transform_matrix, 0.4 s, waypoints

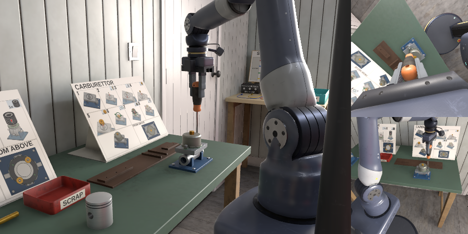R 465 -195 239, 0 -3 -100, -98 19 0, 31. Base. Camera -160 664 382, 63 -75 -21, -77 -64 0
matrix: -0.190 -0.982 -0.001 0.465 -0.981 0.190 -0.026 -0.195 0.026 -0.004 -1.000 0.239; gripper: 0.031
base: 0.000 0.000 0.000

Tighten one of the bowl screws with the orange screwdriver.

matrix: -0.902 -0.430 -0.021 0.466 -0.430 0.903 -0.012 -0.197 0.024 -0.002 -1.000 0.237; gripper: 0.022
